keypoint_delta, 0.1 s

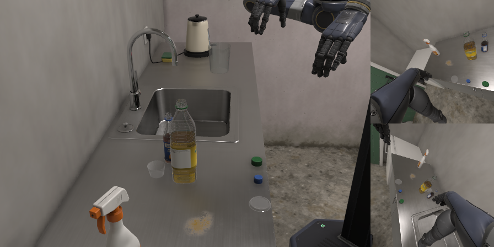R 274 317 1246, 0 100 0, -79 0 -62, 96, tips 15 -12 123, 21 106 124, 4 106 125, -13 107 122, -28 104 102. L 364 339 930, 0 100 0, 79 0 62, 96, tips 15 12 123, 21 -106 124, 4 -106 125, -13 -107 122, -28 -104 102. Camera 729, -2 47 88, 100 4 0

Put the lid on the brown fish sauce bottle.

R500520501500500499500499499 L501520500499499499499499499
